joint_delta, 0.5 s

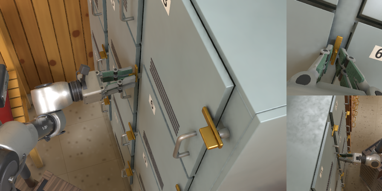R joints -103 12 129 -117 71 146, 302 521 1223, 70 71 0, 71 -70 0, 20. Camera 609 -73 2215, -20 48 -85, 89 45 4

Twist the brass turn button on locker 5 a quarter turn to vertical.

R476489515521513497538
